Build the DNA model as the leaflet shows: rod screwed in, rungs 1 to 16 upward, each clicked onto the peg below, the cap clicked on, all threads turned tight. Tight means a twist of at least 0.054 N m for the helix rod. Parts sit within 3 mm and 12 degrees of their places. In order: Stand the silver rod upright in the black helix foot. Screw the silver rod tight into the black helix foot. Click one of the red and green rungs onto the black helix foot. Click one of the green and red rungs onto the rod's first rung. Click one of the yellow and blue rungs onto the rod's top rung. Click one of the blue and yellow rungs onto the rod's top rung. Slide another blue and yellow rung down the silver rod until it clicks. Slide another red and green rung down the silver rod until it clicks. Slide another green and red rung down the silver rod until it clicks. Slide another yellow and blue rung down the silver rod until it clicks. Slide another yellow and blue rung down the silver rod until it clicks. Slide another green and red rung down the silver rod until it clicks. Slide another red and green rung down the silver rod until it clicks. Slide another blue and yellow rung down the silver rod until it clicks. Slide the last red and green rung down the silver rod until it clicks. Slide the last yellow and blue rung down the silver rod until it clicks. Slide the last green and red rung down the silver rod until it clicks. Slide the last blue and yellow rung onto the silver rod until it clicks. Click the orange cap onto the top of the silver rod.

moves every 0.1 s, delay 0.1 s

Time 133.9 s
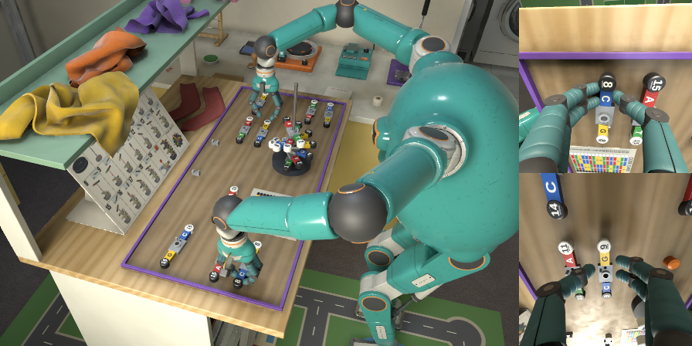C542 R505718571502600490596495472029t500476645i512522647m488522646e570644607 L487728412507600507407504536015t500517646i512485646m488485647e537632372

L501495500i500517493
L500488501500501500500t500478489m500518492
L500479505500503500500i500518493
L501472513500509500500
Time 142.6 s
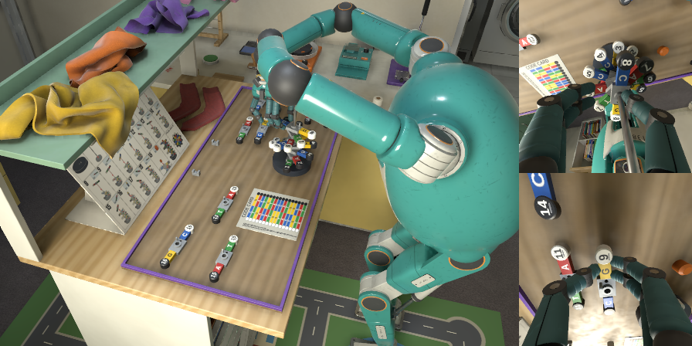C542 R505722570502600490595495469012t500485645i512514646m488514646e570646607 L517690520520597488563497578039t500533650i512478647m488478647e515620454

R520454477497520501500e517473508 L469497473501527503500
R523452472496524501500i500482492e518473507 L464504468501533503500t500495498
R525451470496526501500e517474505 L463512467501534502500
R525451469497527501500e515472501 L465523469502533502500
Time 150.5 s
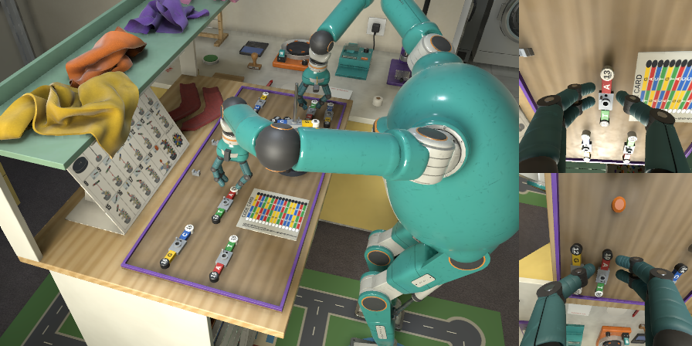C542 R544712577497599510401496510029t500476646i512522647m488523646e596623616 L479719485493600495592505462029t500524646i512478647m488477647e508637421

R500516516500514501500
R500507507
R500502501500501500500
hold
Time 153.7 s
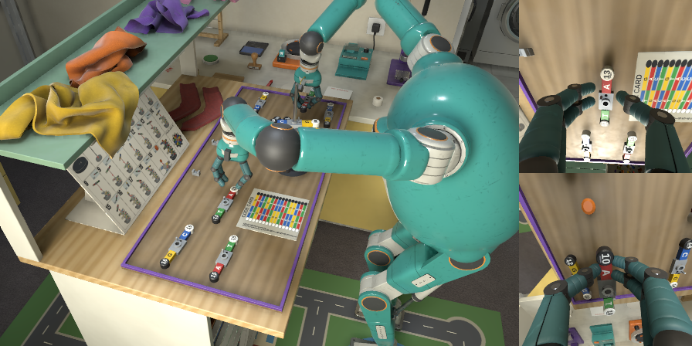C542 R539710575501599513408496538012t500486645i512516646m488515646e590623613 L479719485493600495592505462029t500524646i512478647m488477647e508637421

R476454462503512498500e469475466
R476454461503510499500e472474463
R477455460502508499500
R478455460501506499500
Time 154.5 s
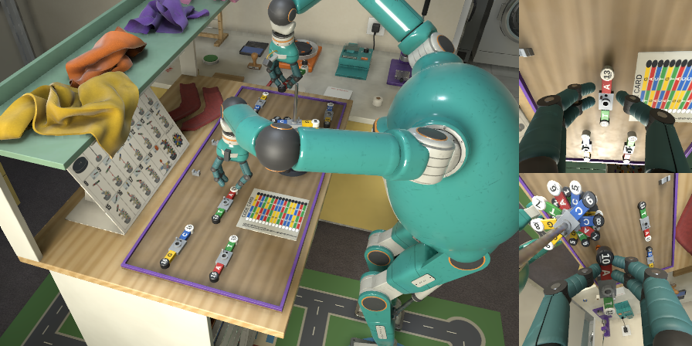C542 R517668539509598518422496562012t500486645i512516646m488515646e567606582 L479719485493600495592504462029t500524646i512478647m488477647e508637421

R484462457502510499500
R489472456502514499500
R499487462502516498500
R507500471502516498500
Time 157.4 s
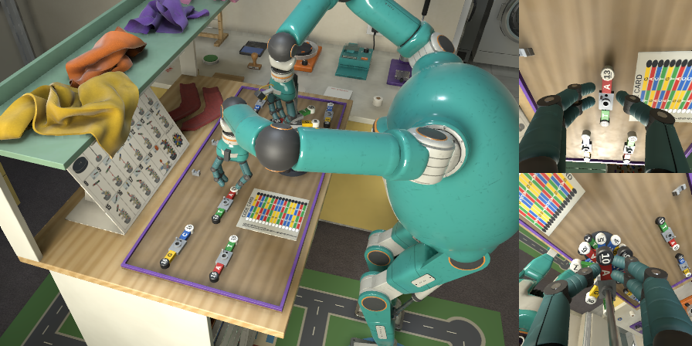C542 R516685516505599513446492584013t500485645i512516646m488515646e557607565 L479719485493600495592505462029t500524646i512478647m488477647e508637421

R500502500t500498500i500502500m500502500
Rt500497500i500503500m500503500
Rt500496500i500504500m500504500
Rt500493500i500505500m500506500
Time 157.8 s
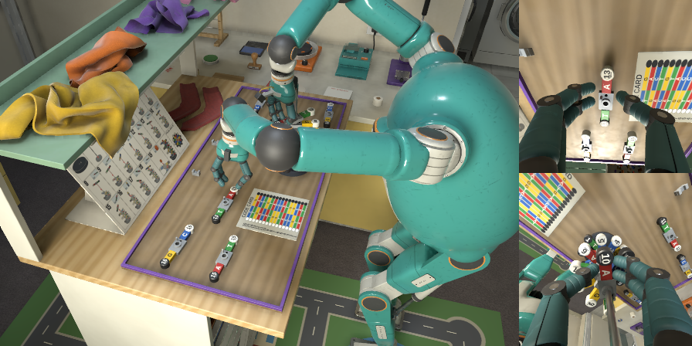C542 R516686515505599513446492584019t500482646i512519647m488518646e557608565 L479719485493600495592505462029t500524646i512478647m488477647e508637421

Rt500495500i500503500m500504500
R500496500
R500487500
R501484508500500496500
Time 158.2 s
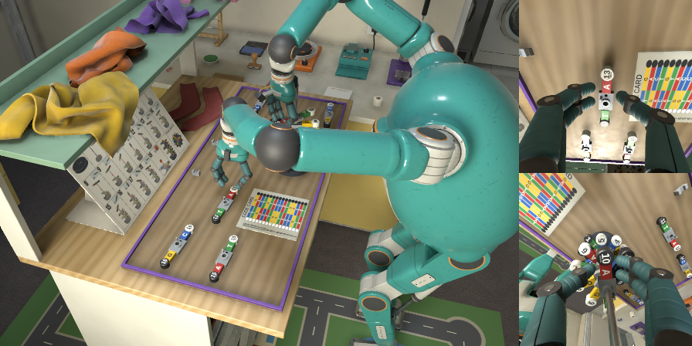C542 R516686515505599513446492584028t500477646i512522647m488522646e557608565 L479719485493600495592505462029t500524646i512478647m488477647e508637421

R505491524500499489500
R506500529500498487500
R504507517500499492500e499506507
R502511504
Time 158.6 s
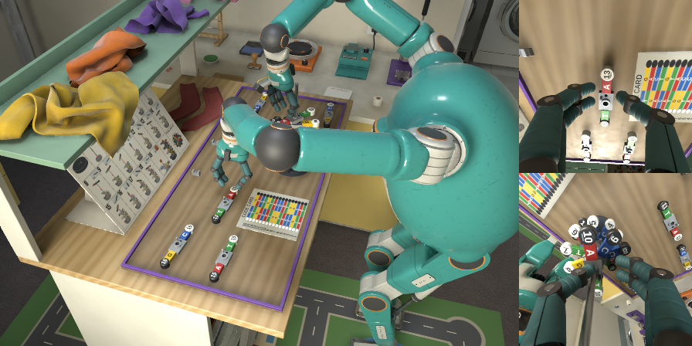C542 R518682523517598513444499583029t500477646i512522647m488523646e558609570 L479719485493600495592505462029t500524646i512478647m488477647e508637421

R502514500
R502517502
Rt500496502
Rt500494503
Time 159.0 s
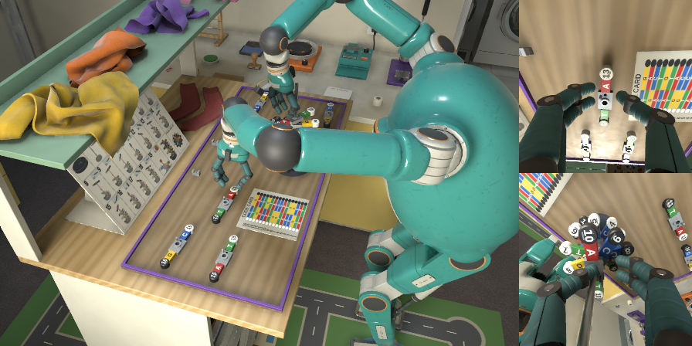C542 R519684524519597512444501583024t500481643i512522647m488523646e557610570 L479719485493600495592505462029t500524646i512478647m488477647e508637421

Rt500493504
Rt500492504
R500509503t500492504
R498498502t500491505
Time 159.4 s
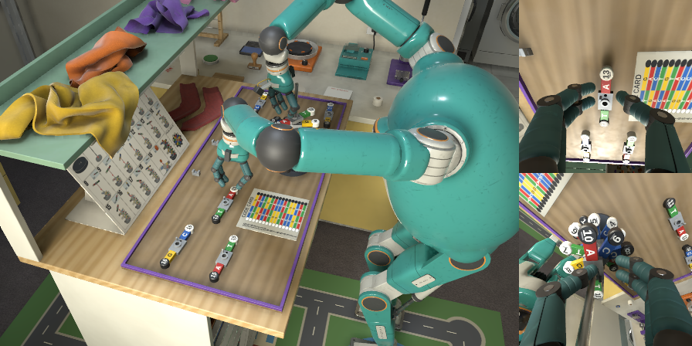C542 R519684524520597511444502583025t500480643i512522647m488523646e557610570 L479719485493600495592505462029t500524646i512478647m488477647e508637421

R496490502502499501500t500491504
R493489504501498502500
R485491510501495502500t500502499
R473494519500490501500t500505498e496504497
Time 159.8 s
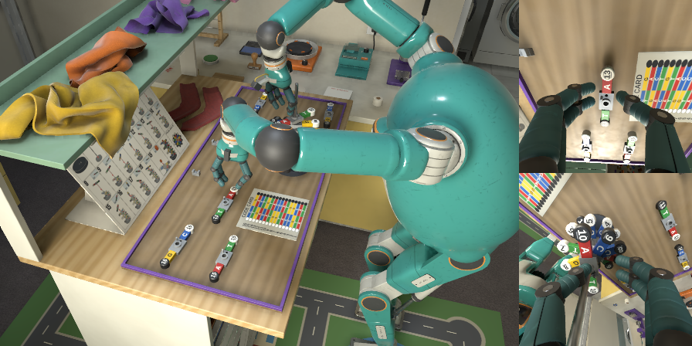C542 R516680526518597513442500581034t500471648i512522647m488523646e558610570 L479719485493600495592505462029t500524646i512478647m488477647e508637421

R463498527500486501500
R459506531499483502500
R463519530499482503500
R470532528498480504500
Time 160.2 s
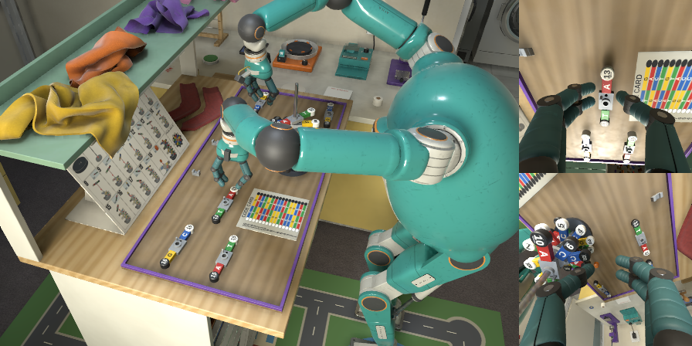C542 R500681538514598515426500567030t500476646i512522647m488523646e555614570 L479719485493600495592505462029t500524646i512478647m488477647e508637421

R476543525498480504500e495523513
R479549523497481504500e496524513
R481551521497483504500
R483550519497485504500
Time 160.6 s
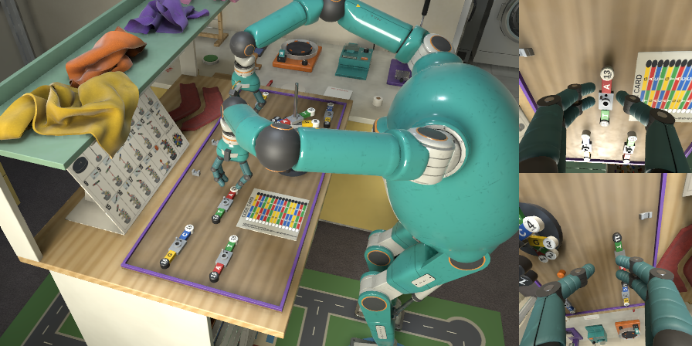C542 R491698548505599514411498545029t500476646i512522647m488523646e552625575 L479719485493600495592505462029t500524646i512478647m488477647e508637421

R487545516497488503500
R491531511498492502500
R494518506499496502500
hold
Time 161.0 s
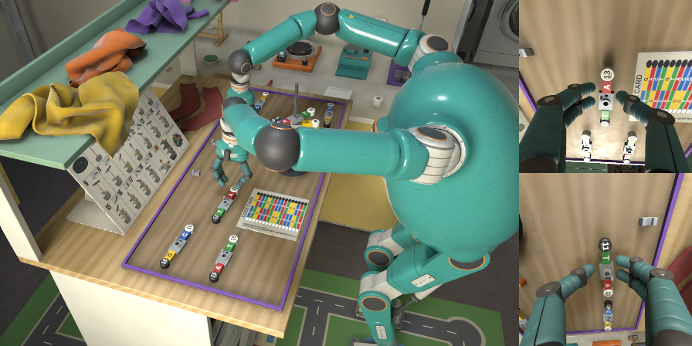C542 R484717555499599511404496528029t500476646i512522647m488523646e550637579 L479719485493600495592505462029t500524646i512478647m488477647e508637421

hold
R500500500
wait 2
R500511500
R500521500e497509497
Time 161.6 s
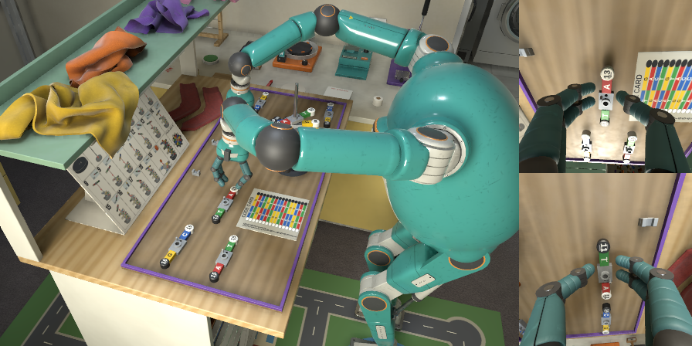C542 R484718555498599510404495527029t500476646i512522647m488523646e550638579 L479719485493600495592505462029t500524646i512478647m488477647e508637421

R501522500
R500516500t500505500i500496500m500496500
R500511500i500495500
R500506500t500506500i500495500m500495500
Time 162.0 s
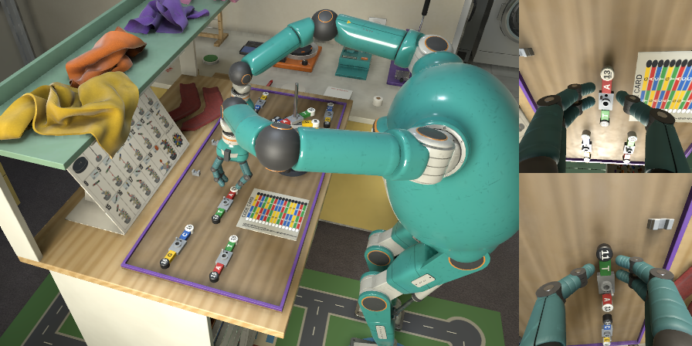C542 R484726555498599510404496527029t500476646i512522647m488523646e549643578 L479719485493600495592505462029t500524646i512478647m488477647e508637421

Rt500506500i500495500m500495500
Rt500505500i500495500m500495500
Rt500501500i500499500m500495500
Rm500498500
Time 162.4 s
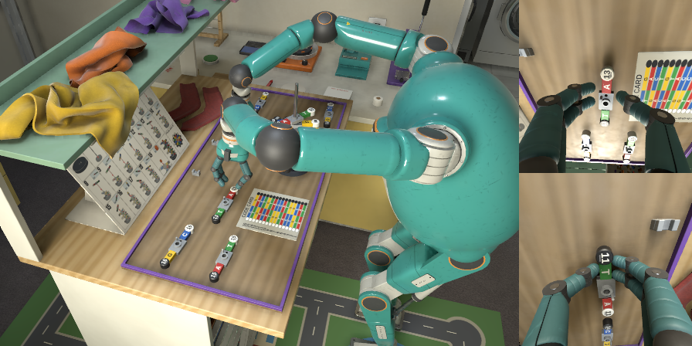C542 R484728555498599510404495527016t500483646i512517647m488516647e549643578 L479719485493600495592505462029t500524646i512478647m488477647e508637421

Rt500510496i500492497m500494498
Rt500519491i500485494m500488495
Rt500525488i500481492m500483493
Rm500483492
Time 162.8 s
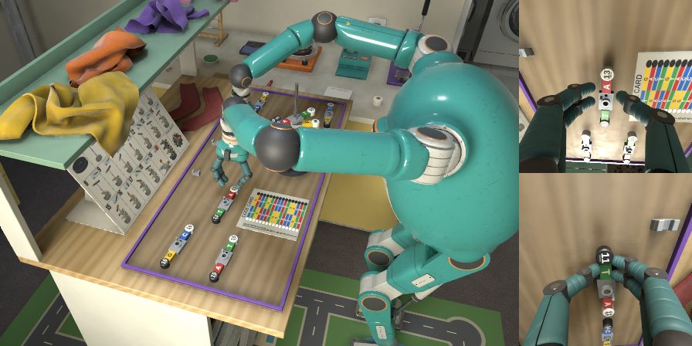C542 R484728555498599510404495527013t500485645i512515647m488515646e549643578 L479719485493600495592505462029t500524646i512478647m488477647e508637421

R500498500t500522489
R500493500i500481492
R500484498
R502474495
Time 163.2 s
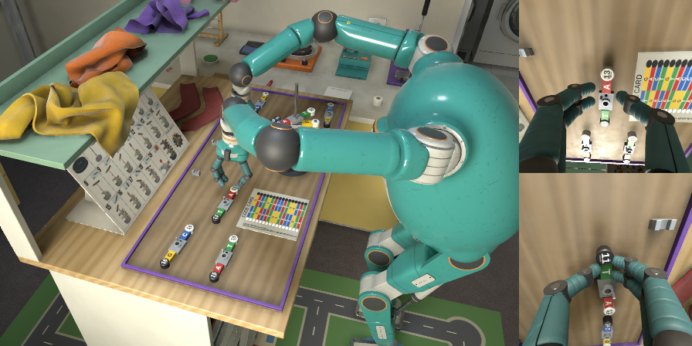C542 R484726555498599510404495527012t500486645i512515646m488515646e549643578 L479719485493600495592505462029t500524646i512478647m488477647e508637421

R505465488
R510456479501501499500e503470493
R513451472502501499500e504465488
R515449468503501499500
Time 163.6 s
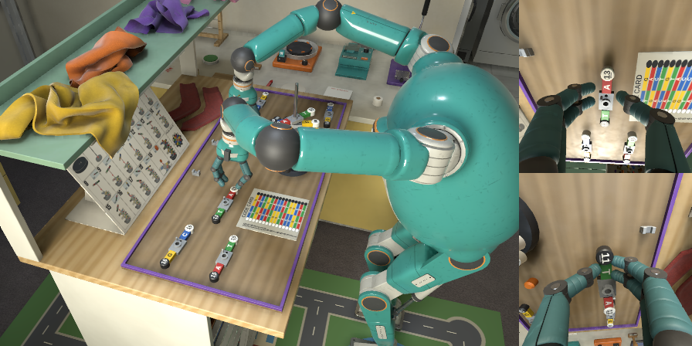C542 R487709548499599511404495528012t500486645i512515646m488515646e551633578 L479719485493600495592504462029t500524646i512478647m488477647e508637421

R517448467503501499500
R521451466503501498500
R522451466503501499500e508468481
R524451466503501499500
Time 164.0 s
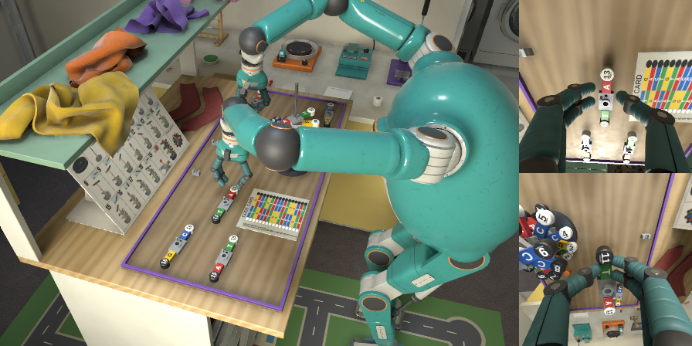C542 R495687533500599516404495529012t500486645i512515646m488515646e553620571 L479719485493600495592504462029t500524646i512478647m488477647e508637422

R525451466503501499500
R525453466503501499500
R525455467503502498500
R528457469503502498500e512476474
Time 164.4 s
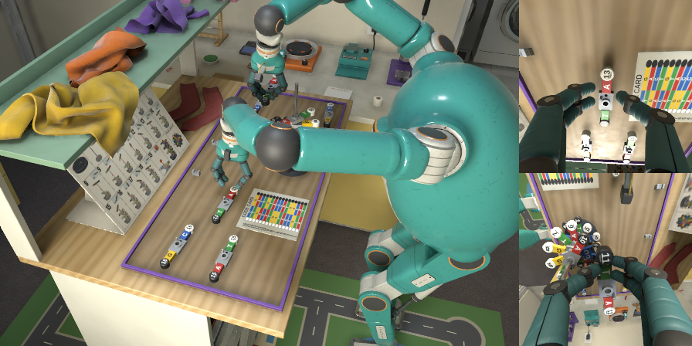C542 R504668520500598520405494530012t500486645i512515646m488515646e557607562 L479719485493600495592504462029t500524646i512478647m488477647e508637421

R530468475504502499500e513478479
R530484485505502499500e510485489
R522496494504501498500e506492497
R512503501
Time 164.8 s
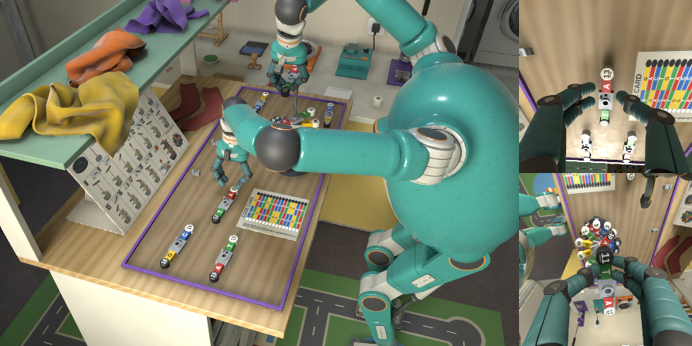C542 R518654509503596527406494533012t500486645i512515646m488515646e562598554 L479719485493600495592505462029t500524646i512478647m488477647e508637421

R504504503
R501502502
hold
hold
hold
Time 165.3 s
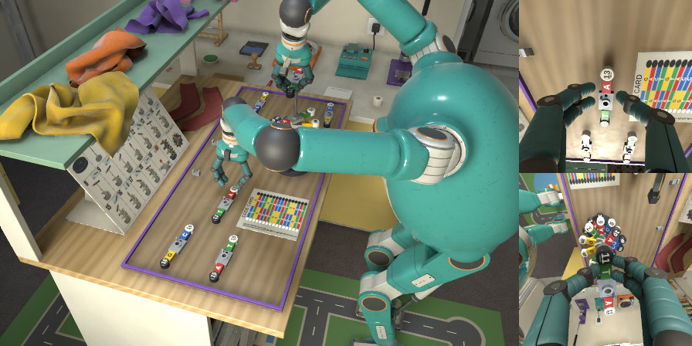C542 R520655510504596527406494533012t500486645i512515646m488515646e562597555 L479719485493600495592504462029t500524646i512478647m488477647e508637421

R500505500502501501500
R501508500503502502500
R502506502500501502500
R502502504497500502500
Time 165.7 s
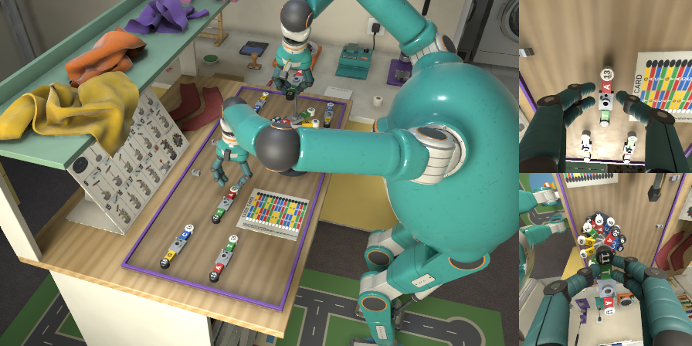C542 R521657510503596530406492534012t500486645i512515646m488515646e562597554 L479719485493600495592505462029t500524646i512478647m488477647e508637421

R501500505492500503500
R501500503489500504500t500521490m500482492
R501501501490500504500
R500504500493500502500
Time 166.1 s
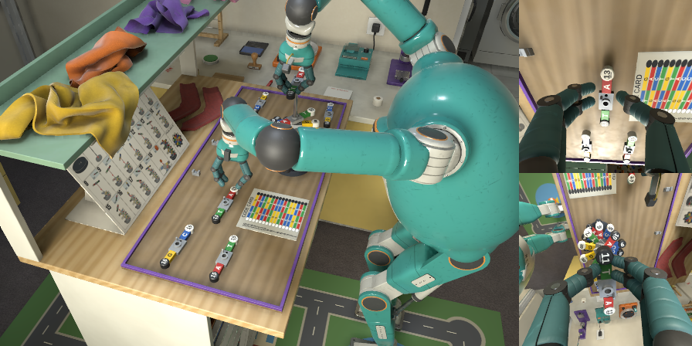C542 R521657512498598519407492535012t500486645i512515646m488515646e564597562 L479719485493600495592505462029t500524646i512478647m488477647e508637421

R500503500
hold
hold
R500521500e497504501
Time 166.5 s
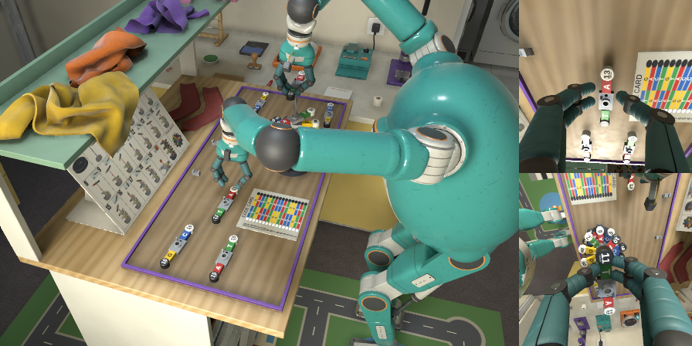C542 R521658512497599513407492536012t500486645i512515646m488515646e565598566 L479719485493600495592505462029t500524646i512478647m488477647e508637421

R499541501e492511503
R499548501e489515503
R499544500
R500530500
